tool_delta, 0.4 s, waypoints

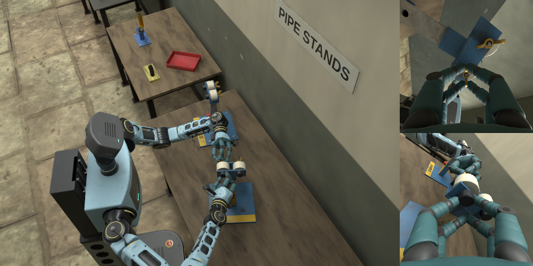R -1 1326 838, 23 23 95, 67 -74 2, 21, tips 18 -18 130, 19 19 131, -19 5 126, -19 -5 125. L -14 1315 928, 3 0 -100, 55 -84 1, 0, tips 18 6 131, 19 -7 131, -19 -7 130, -19 7 130. Base. Camera 2375, -6 77 63, 100 8 0

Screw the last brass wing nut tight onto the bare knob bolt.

R500499499513498530483t500530484i500456470m500474479r500526479 L500499502500500564501t500474484i500540468m500538465r500461464 B500500500
